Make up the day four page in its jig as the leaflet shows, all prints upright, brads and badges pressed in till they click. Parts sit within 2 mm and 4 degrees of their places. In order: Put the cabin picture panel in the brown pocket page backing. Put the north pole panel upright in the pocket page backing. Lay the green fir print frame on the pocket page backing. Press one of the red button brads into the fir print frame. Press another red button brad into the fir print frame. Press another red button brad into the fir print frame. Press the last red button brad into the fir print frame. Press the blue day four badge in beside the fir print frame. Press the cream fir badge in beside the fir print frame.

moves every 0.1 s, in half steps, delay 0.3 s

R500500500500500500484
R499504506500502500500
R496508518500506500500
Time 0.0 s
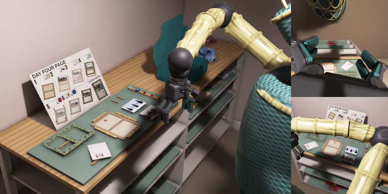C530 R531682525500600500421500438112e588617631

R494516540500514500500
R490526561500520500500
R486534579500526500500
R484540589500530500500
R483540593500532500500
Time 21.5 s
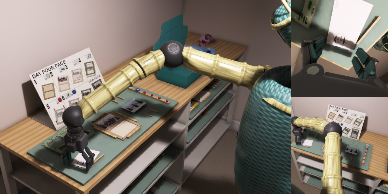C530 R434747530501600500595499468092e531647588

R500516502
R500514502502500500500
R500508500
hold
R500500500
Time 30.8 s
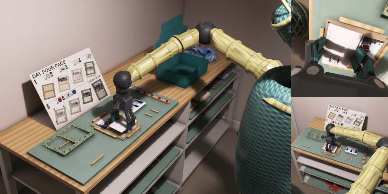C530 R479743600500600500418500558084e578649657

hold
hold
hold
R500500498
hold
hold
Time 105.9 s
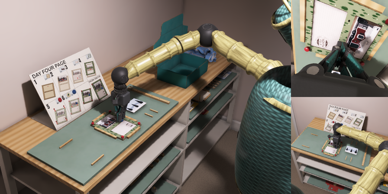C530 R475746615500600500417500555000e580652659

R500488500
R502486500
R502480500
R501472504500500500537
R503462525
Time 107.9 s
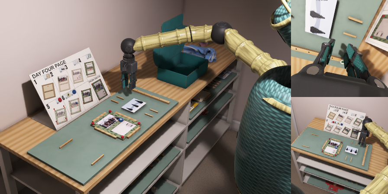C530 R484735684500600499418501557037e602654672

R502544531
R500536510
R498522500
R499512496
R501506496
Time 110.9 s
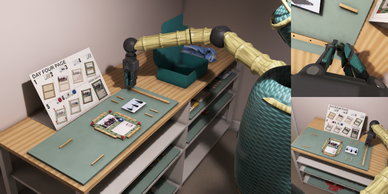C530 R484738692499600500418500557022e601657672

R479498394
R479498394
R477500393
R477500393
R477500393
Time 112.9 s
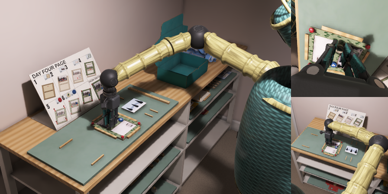C530 R463741598500600500418500557022e568651649

R502500500
hold
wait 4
R500504502
R501510504
R502512502
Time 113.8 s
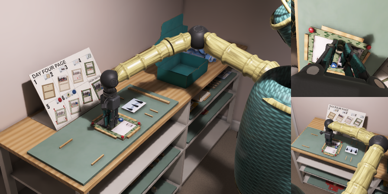C530 R464741598500600500418500557022e568651649

R500510500502500502500
R500510500
R500510500
R500510500
R500508500
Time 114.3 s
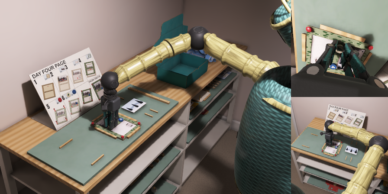C530 R464744599499600500418499557022e568653650

hold
hold
hold
R500506498
R500512498
R500516500
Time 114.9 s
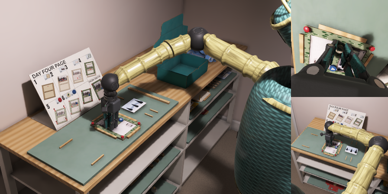C530 R464746599499600500418499557022e568654650

R500520500
R500520500
R498520498
hold
hold
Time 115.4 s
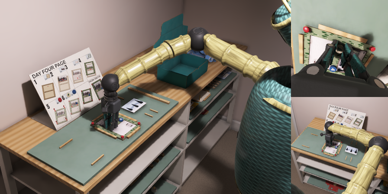C530 R464747599498600500418499557022e568654650

R498510498
R498504498
R498502498
R498502498500498500510
hold
R500502500500500500500
hold
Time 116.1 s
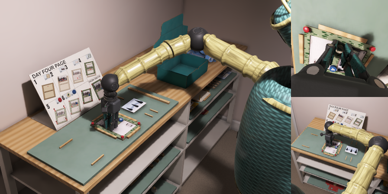C530 R464747599499600500418499557022e567654649

R502496500
R500486500
R502472498500500500540
R507448495500500500540
R516426489500500500540
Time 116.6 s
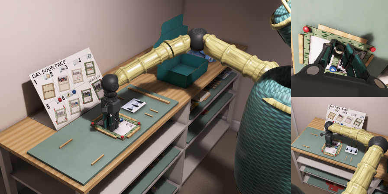C530 R464746599499600500417499556032e568653649

R531416478500500500540
R545418470500500500539
R547424469
R543434470
R531452478
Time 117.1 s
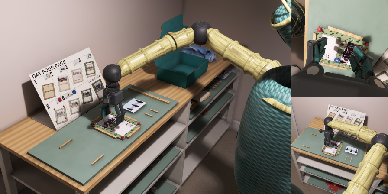C530 R469729596498600500417499556097e573642652

R519470486
R512484492
R507490495
R503494496
R500498498500500498500
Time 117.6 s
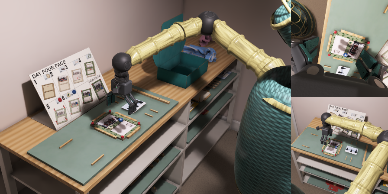C530 R478715589498600500417498556112e578634653

hold
hold
hold
hold
hold
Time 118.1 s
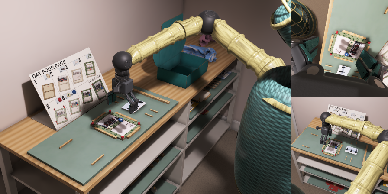C530 R478714589499600500417499556112e578633652

hold
hold
hold
hold
hold
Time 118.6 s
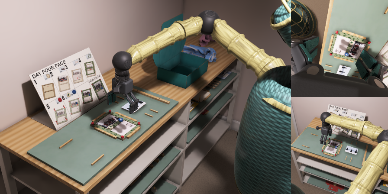C530 R478714589499600500417499556112e578633652

hold
hold
hold
hold
hold
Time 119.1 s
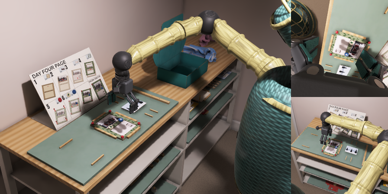C530 R478714589499600500417499556112e578633652

done
